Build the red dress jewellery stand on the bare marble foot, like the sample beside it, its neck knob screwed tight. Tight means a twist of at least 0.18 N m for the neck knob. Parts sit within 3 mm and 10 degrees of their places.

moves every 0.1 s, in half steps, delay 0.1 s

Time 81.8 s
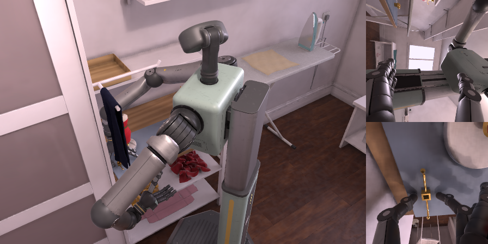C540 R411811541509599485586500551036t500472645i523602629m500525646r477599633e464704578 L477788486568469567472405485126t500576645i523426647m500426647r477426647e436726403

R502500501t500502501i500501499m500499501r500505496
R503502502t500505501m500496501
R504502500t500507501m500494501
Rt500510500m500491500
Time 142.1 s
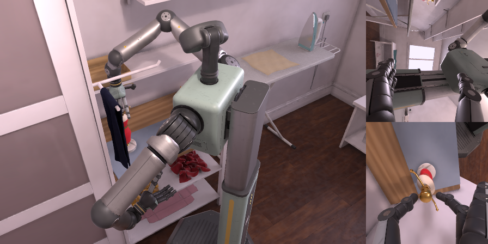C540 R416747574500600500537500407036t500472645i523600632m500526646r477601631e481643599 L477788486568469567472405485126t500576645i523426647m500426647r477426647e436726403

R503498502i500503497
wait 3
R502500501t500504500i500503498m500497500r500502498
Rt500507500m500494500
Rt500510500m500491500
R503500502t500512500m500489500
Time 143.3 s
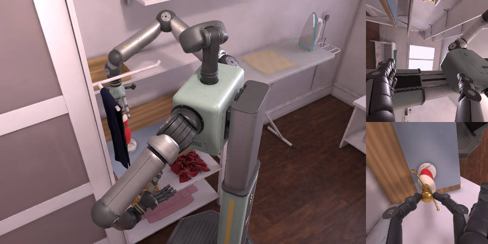C540 R416748574500600500537500407022t500479645i523602630m500519646r477599632e481643599 L477788486568469567472405485126t500576645i523426647m500426647r477426647e436726403

R503500499500540500500i500494505m500466481r500495504
R500500500500578500500t500526488i500494505m500463480r500497502
R500502500499592502500t500526488i500493505r500498502
R500504500499598502500i500493504r500498501
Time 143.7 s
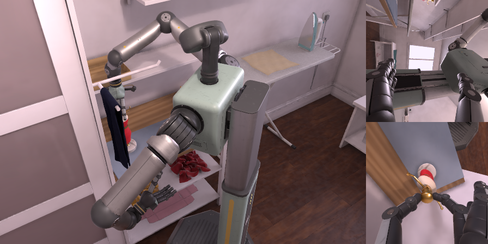C540 R416748574500600500508500400019t500481644i523594636m500518645r477591638e481646601 L477788486568469567472405485126t500576645i523426647m500426647r477426647e436726403

R501506503500600500500i500493504r500498501e492526509
R498506503500596500500i500493504
R498506503500598500500i500493504
R500506504500598500500
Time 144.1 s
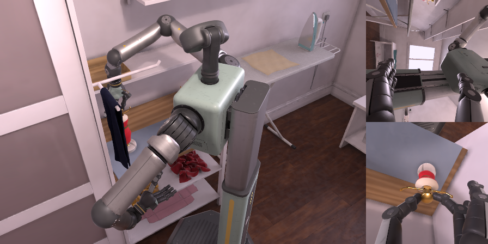C540 R416748574500600500439499421019t500481644i523586641m500518645r477585642e480651604 L477788486568469567472405485126t500576645i523426647m500426647r477426647e436726403

R502506505500600500500e495520504
R501506507500598500500i500497501e498504499
R501506507500598500500
R505506507501592498500i500497501e495518504
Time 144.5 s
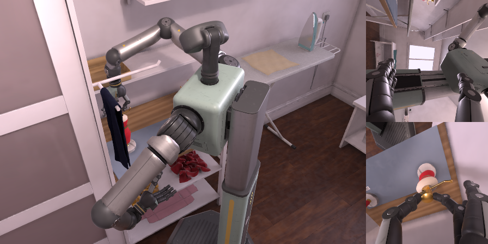C540 R415748574499600499402499483019t500481644i523580644m500518645r477584643e480654605 L477788486568469567472405485126t500576645i523426647m500426647r477426647e436727403

R505506507501572498500e497504498
R506504506501550498500e498494495
R509504505500538500500e498498496
R507504504500532500500
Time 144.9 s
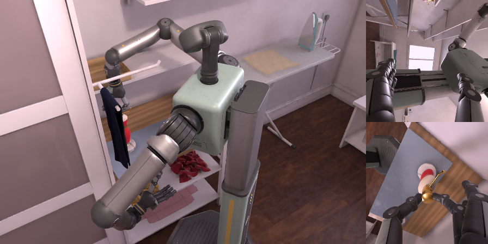C540 R415748575500600500406500535016t500483644i523578645m500517645r477584643e479655606 L477788486568469567472405485126t500576645i523426647m500426647r477426647e436726403

R506504501500512500500
R504506500500494500500
R504506500501492498500
hold
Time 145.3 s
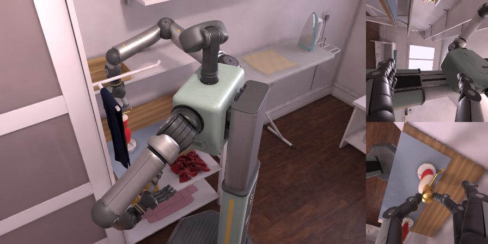C540 R415748575499600500411499545018t500482644i523578645m500518645r477584643e480655606 L477788486568469567472405485126t500576645i523426647m500426647r477426647e436726403

hold
R506504501t500518492m500470486r500504498
Rt500506498m500489497r500501499
Rt500499500m500499500r500499500
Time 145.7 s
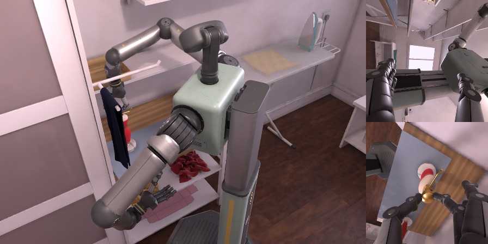C540 R415748575500600501410499544019t500482644i523578645m500519646r477585643e480654606 L477788486568469567472405485126t500576645i523426647m500426647r477426647e436726403

Rm500499500r500499501
Rm500499500
R503502502t500499500m500499500
Rt500496500i500505498m500501500r500502499
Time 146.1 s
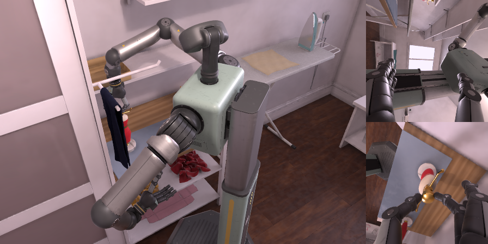C540 R415748575500600501410500544023t500481644i523578645m500521646r477585643e480655606 L477788486568469567472405485126t500576645i523426647m500426647r477426647e436726403

R504500500500494500500t500492500i500511494m500505500r500508495
R503496499499466502500t500491501i500514492m500506500r500509494
R502494501499438502500t500494501i500514492m500505500r500512491
R502492501500426500500t500497500i500512492m500501500
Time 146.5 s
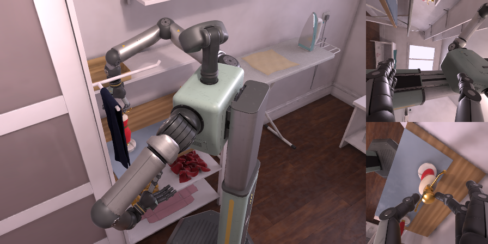C540 R415749575500600500406500534033t500474644i523587640m500525646r477590639e480654606 L477788486568469567472405485126t500576645i523426647m500426647r477426647e436726403

R503492499500430500500i500510492r500505496e500478484
R503494499500458500500i500505496r500504496
R503498502500484500500r500504496
hold
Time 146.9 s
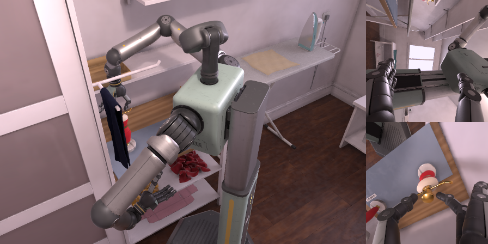C540 R415747574500600500401500488037t500472645i523598634m500527646r477599633e480650604 L477788486568469567472405485126t500576645i523426647m500426647r477426647e436727403

Ri500504497r500503498
R502498501t500498500m500502500
R499498502r500504496
R498498503
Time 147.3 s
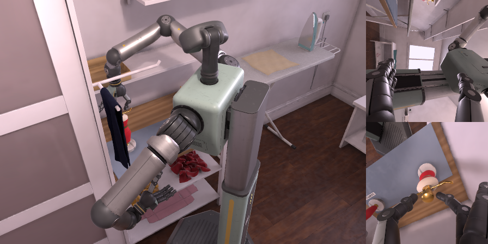C540 R415747575500600500401500487038t500471644i523601630m500527646r477600632e480650604 L477788486568469567472405485126t500576645i523426647m500426647r477426647e436727403

R498500503
hold
hold
hold
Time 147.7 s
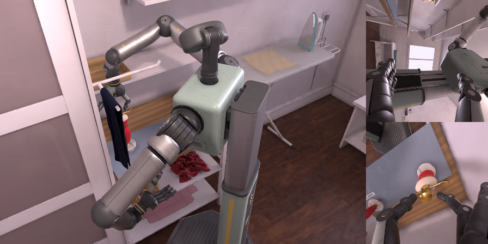C540 R414748575500600500401500487041t500470644i523603629m500529647r477602629e480651603 L477788486568469567472405485126t500576645i523426647m500426647r477426647e436727403

Rt500503500m500497500
R503500502t500506500m500493500
Rt500509500m500490500
Rt500511500m500489500
Rt500511500m500489500
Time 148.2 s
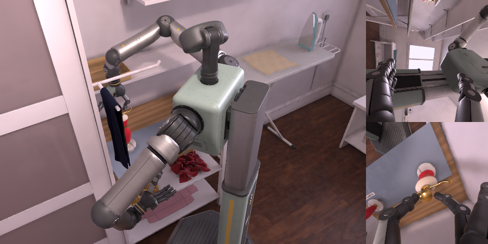C540 R414748575500600500401500487031t500474644i523603629m500523647r477602629e480651603 L477788486568469567472405485126t500576645i523426647m500426647r477426647e436727403

Rt500498500m500495500
Rt500504498i500499501m500492497r500500501
Rt500515494i500495504m500477489r500496503
R502504501t500526489i500494505m500465480r500494505
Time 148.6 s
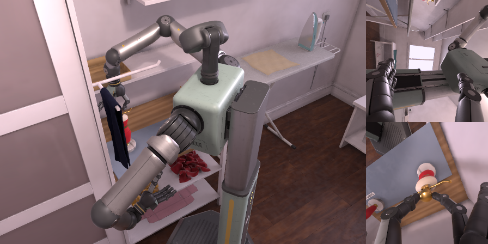C540 R414748575500600500401500487022t500477645i523602630m500517647r477602629e480651603 L477788486568469567472405485126t500576645i523426647m500426647r477426647e436727403

R503508502500506500500t500528487i500494505m500464478r500494505
R503508502500540500500i500494505m500464478r500494505
R503508502500572500500i500494505r500494505
R502506501500568500500t500526488i500493505r500493505
